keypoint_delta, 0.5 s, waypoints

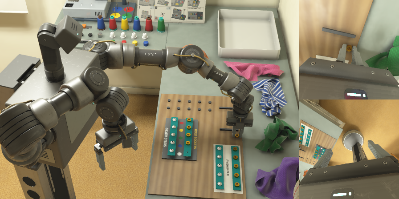R -122 996 878, 0 100 0, -77 0 -64, 110. L 352 1428 1371, 0 100 0, 99 0 -11, 18. Base. Camera 1452, -2 66 75, 100 3 0

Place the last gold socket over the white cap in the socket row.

R500500500 L440444472496499500505499499 B500500500
